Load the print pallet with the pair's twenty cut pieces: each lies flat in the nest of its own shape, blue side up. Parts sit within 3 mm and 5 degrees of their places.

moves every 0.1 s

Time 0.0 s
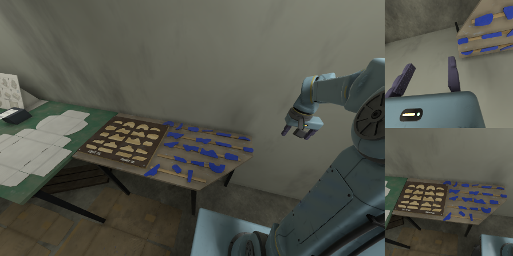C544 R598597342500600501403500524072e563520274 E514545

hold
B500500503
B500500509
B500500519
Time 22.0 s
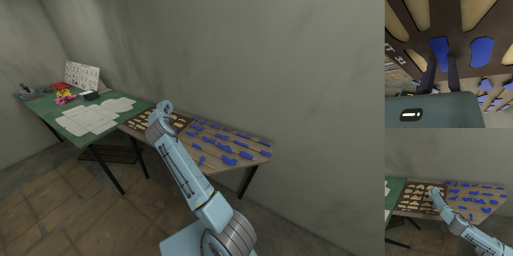C538 R458648429499600501552500585026e471582350 E474538

R501500501
R501500501
hold
R500500501
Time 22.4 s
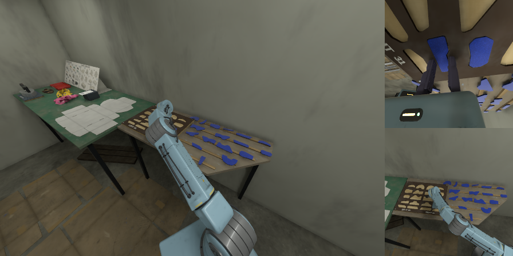C538 R458648430499600501552500585026e471582350 E474538

hold
hold
R500494500
R502488499500500500532
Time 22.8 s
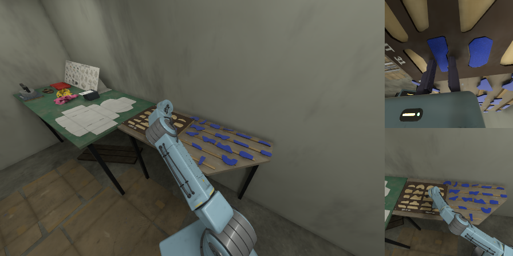C538 R458647430499600500552500585026e471582350 E474538

R510484497501500501500
R520484495502500502500
R533488491503501504500e506472487
R544493488504501505500
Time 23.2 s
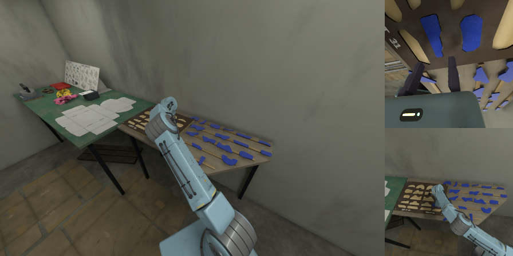C538 R467641427495600503553500585057e473573346 E474538

R551497485504501506500
R554498484504501506500
R556499484504501507500
R556499484504501507500
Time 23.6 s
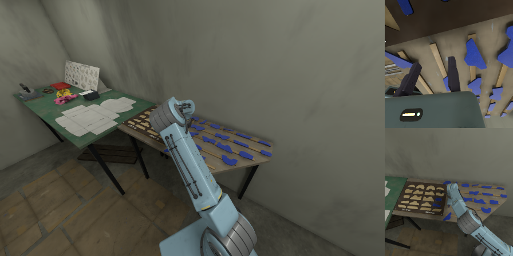C538 R490640421486598510554499584058e483558342 E474538

R557499484504501506500
R555499485504501506500
R556499485504502507500
R556499484504501507500
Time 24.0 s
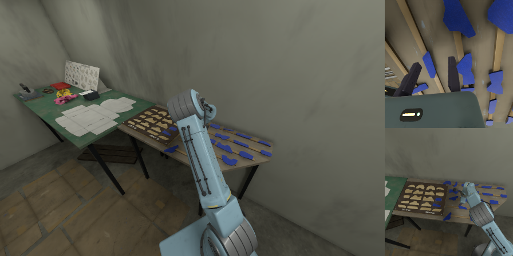C538 R514640414476596517555499583058e500549342 E474538

R555499484505501507500
R556499484505501507500
R556499484504501507500
R554500485504501507500
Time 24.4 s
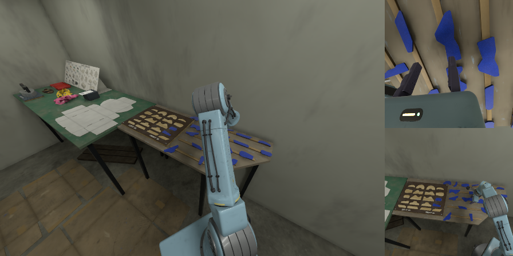C538 R536640408468592523556499583058e518544343 E474538

R550503486504501506500
R544506487503501505500
R532509491502501504500
R521510494501500503500
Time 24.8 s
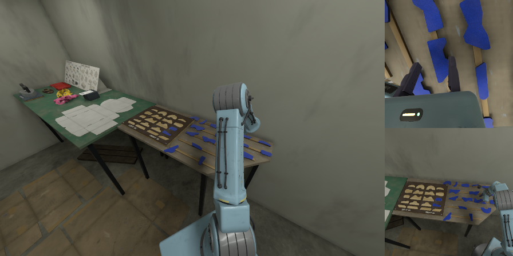C538 R557642402460587529558500582058e533545345 E474538

R510507497
hold
hold
hold
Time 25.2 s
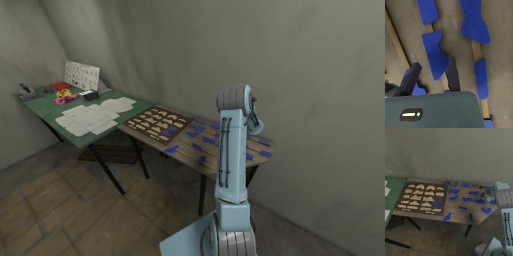C538 R560644401459587528557500582058e536546346 E474538

hold
R501506500
R501513499
R500514499
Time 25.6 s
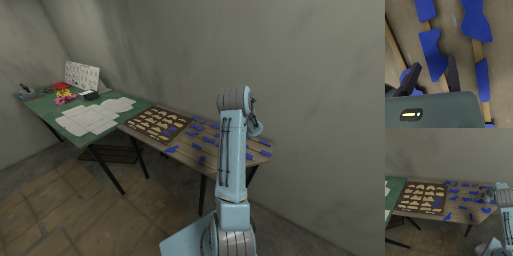C538 R560647401459587528557500582058e536547347 E474538

R500510498
R500507499
R500505500
R499502500
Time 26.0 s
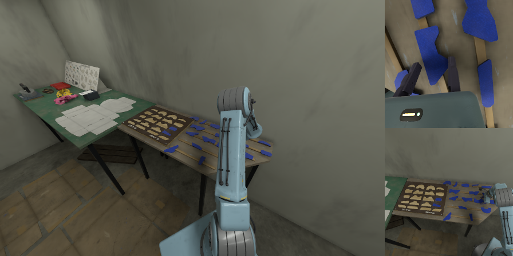C538 R560650401459587528557500582058e537549349 E474538

hold
R500500500501501500489
hold
R500500500500500500500
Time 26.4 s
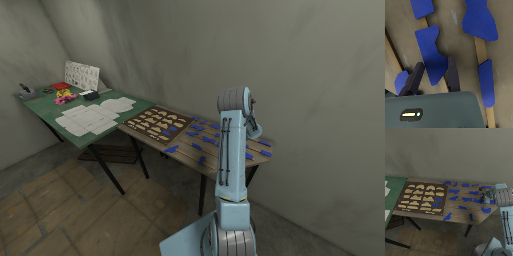C538 R560650401459586529558500582050e537549349 E474538

hold
hold
hold
R500494500e495498499
R499487501
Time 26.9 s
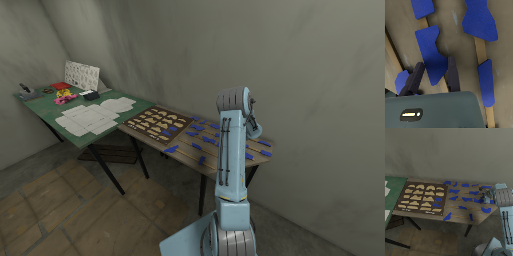C538 R560649401459586529558500582050e536548349 E474538

R490480505
R480478510
R467483517
R458491522500499500500
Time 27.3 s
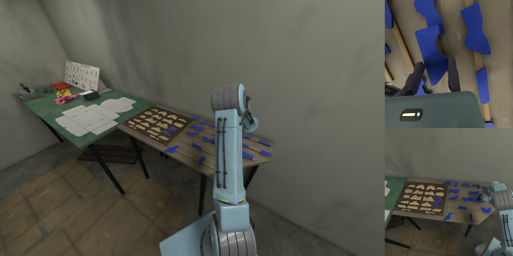C538 R552641405459586529558500582050e530545345 E474538

R451497526
R446499528
R446500528500499500500
R446500528
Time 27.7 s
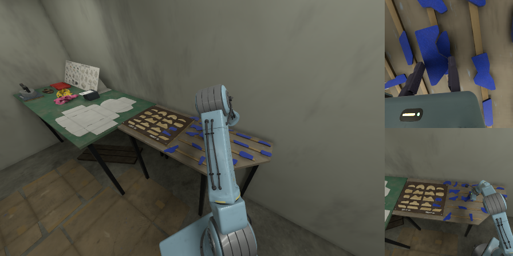C538 R529640417458586528556500583050e517547347 E474538

R446500529
R444500529501499500500
R445500528
R445500528
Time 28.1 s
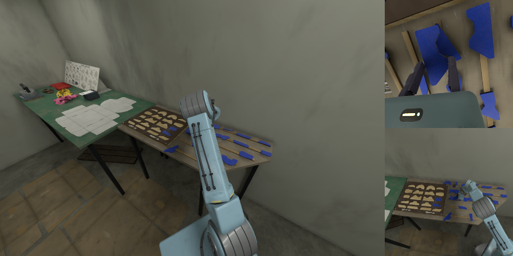C538 R508640428458586528556500583050e504554349 E474538

R446500529
R446500529501499500500
R446500529
R446500528500499500500
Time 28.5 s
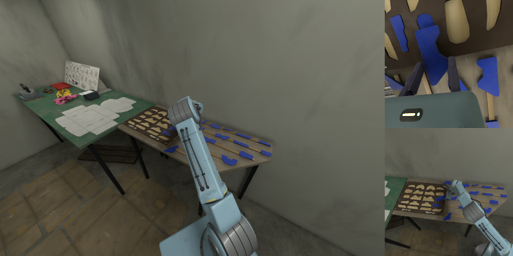C538 R482640441458586528555499584050e493564353 E474538

R446500529
R447500528501499500500
R451502526
R459503523
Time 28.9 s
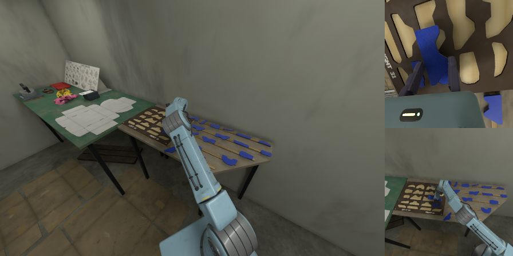C538 R458640453458587527554499584050e486580359 E474538

R471504518
R480505512
R491503506
R497501503
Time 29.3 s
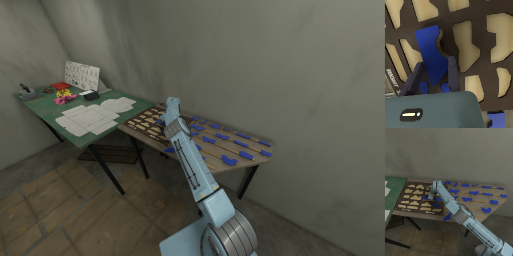C538 R448642458458586528554499584050e485592364 E474538

hold
hold
R501505500
R501508500
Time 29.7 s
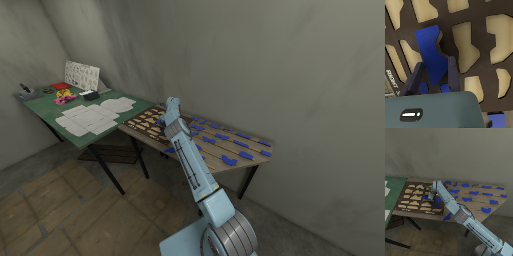C538 R448642458458586528554499584050e485592364 E474538

R500509501500499501500
R500506501
R501506500500500500500
R500505500
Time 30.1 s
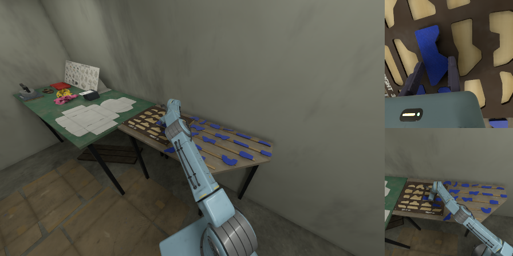C538 R449646458457586528553499585050e486594365 E474538

R499504500
R500502500
hold
hold
hold
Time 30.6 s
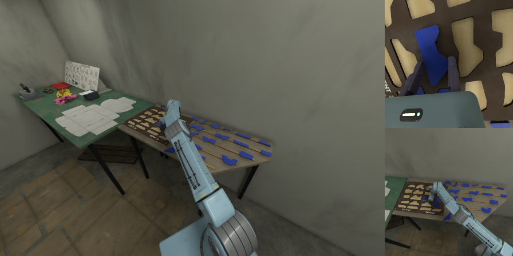C538 R448647458457586528553499585050e485594365 E474538

R500498500
R500496500
R500496500
R501499499
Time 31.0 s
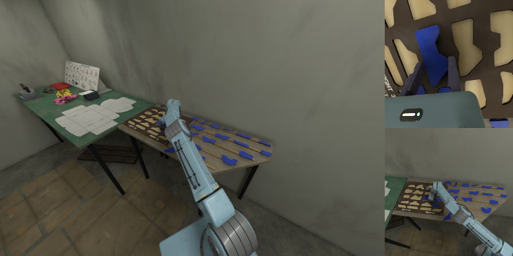C538 R448645458457586528553499585050e485594365 E474538

R501502499
R500503499
R499504500
hold
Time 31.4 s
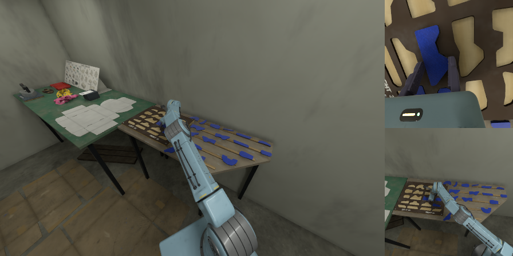C538 R448647458457586528553499585050e485593364 E474538

R500501500
hold
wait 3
R500500500500500500505
hold
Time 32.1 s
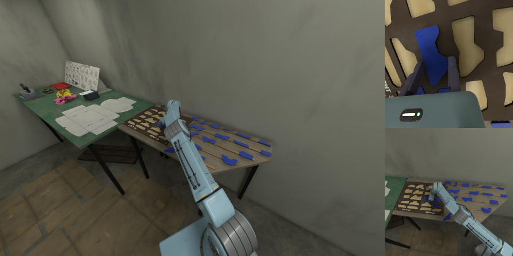C538 R449647458457586528553499585050e485593364 E474538

hold
hold
hold
R500499501
R501499502
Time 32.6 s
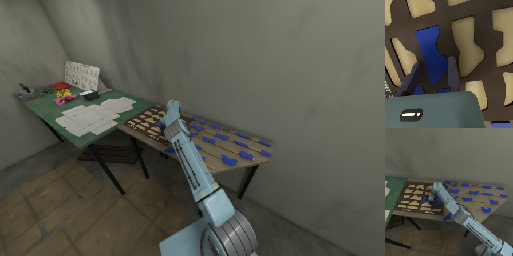C538 R448647458457586528553499585055e485594365 E474538

hold
hold
hold
hold
R500494500
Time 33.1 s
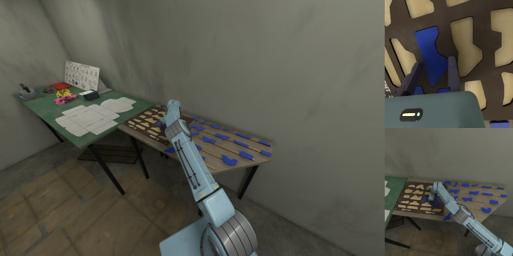C538 R449647459457586528553499585055e486594365 E474538

R502488499500500500477
R511484498500500499500
R522485495499500497500
R536490493498500496500e504478493
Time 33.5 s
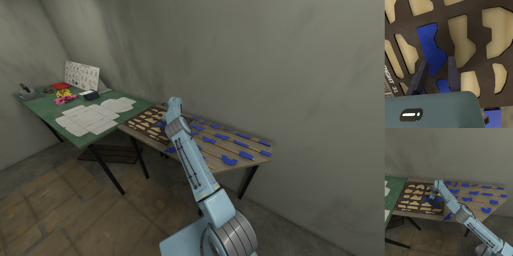C538 R452642458458587528553499585040e487588363 E474538

R548494490498500495500e506475493
R556497489498500494500
R560499488497500494500
R562500487497500494500
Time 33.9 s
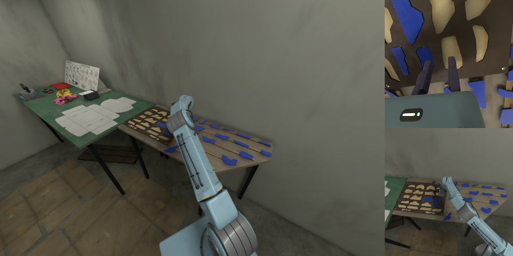C538 R473639454465590525553497585032e491578361 E474538

R562500487497500493500
R562499487497499493500
R562500487497499493500
R562500487497500493500
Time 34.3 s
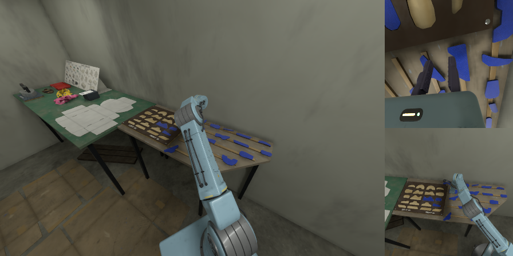C538 R503639447475594521552495585032e499570360 E474538

R562500488497500493500
R563500488497500494500
R562500487497500494500
R561500487497500493500
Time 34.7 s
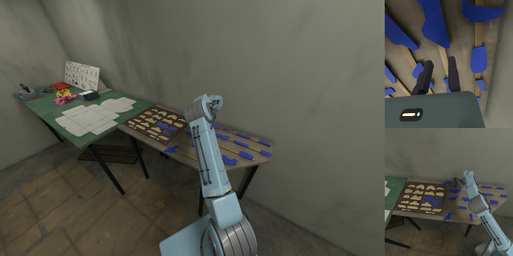C538 R531639442484597517551494586032e510567361 E474538

R561500488497500493500
R562501488497500494500e523503506
R563500487497500494500
R561500487497500493500
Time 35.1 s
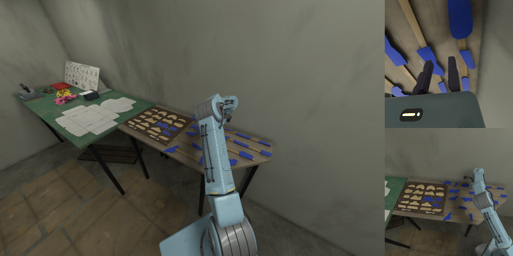C538 R554639438492599513550492586032e520567363 E474538

R561500487497500493500
R554504489497499494500
R548507490498500495500
R535510493499500496500
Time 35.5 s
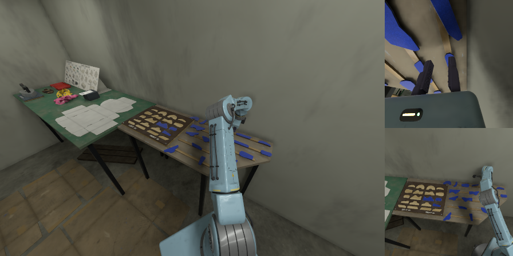C538 R581641432502600509549491587032e532570365 E474538

R524511495499500497500
R512508498
hold
hold
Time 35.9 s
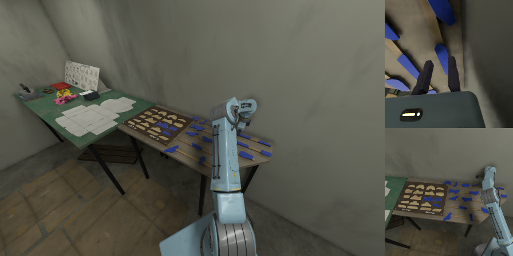C538 R588644431504600508549491587032e535572367 E474538

hold
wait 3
R499500500
hold
hold
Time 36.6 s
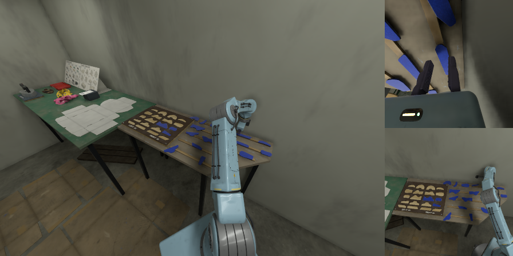C538 R588644431504600508549491587032e535572367 E474538

hold
R501507500
R501514500
R501515500
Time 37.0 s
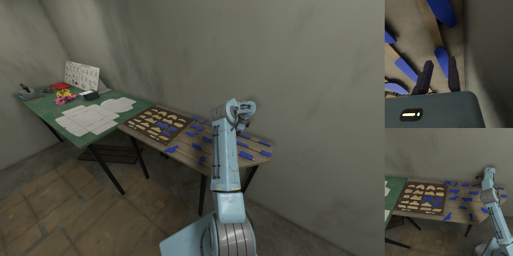C538 R588647431504600508549491587032e535573367 E474538

R501511500
R501508500500501500500
R500505500
hold
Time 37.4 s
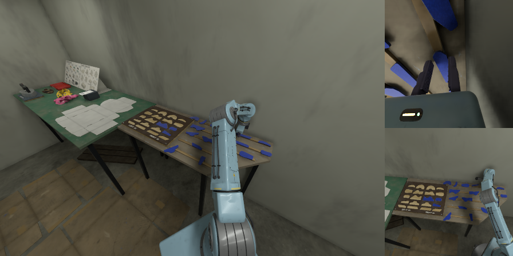C538 R588650431504600508550491586032e535575368 E474538

hold
R500500500500500500489
hold
hold
hold
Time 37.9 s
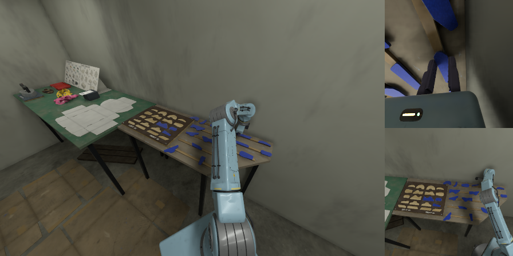C538 R588650431504600508550491586024e535575368 E474538

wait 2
R500494500
R498488500500499500500
R489480500499493500500
R477478499499486499500
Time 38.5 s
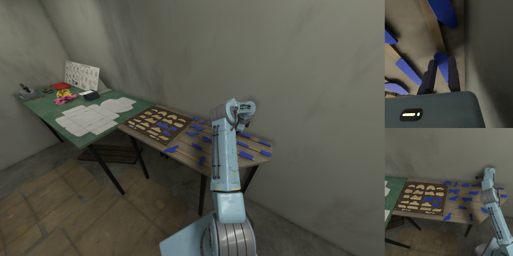C538 R586646431504600508546491588024e534572367 E474538

R463483499499479499500
R451492498498472499500
R443498498497467498500
R439499497497465498500
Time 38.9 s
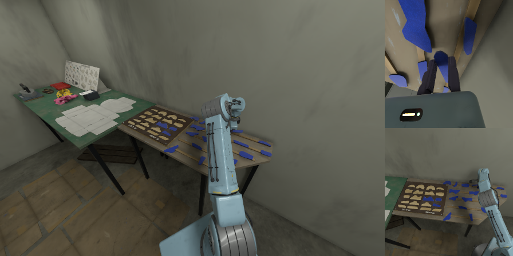C538 R567641430504600507508493599024e524563361 E474538

R438500497498465499500
R438500498498464499500
R437500498498463499500
R437500498498464499500
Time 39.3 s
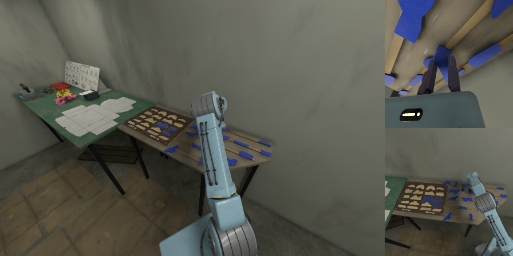C538 R540641429502600505455496589024e514558356 E474538

R437500497498464499500
R438500497498464499500
R437500498498463500500
R438500498498464500500
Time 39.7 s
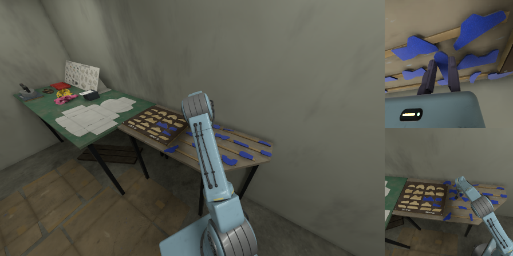C538 R512641427501600503415500552024e505556352 E474538

R438500498499464500500e479505496
R437500497499464500500
R437500497499464500500
R438500498499464501500
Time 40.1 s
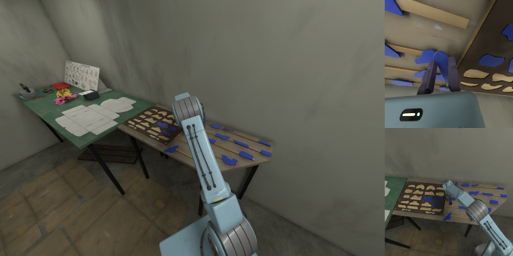C538 R485641426501600502400501500024e497559351 E474538

R438500498499464501500
R438500498499464501500
R438500497499464501500
R439500498500465501500
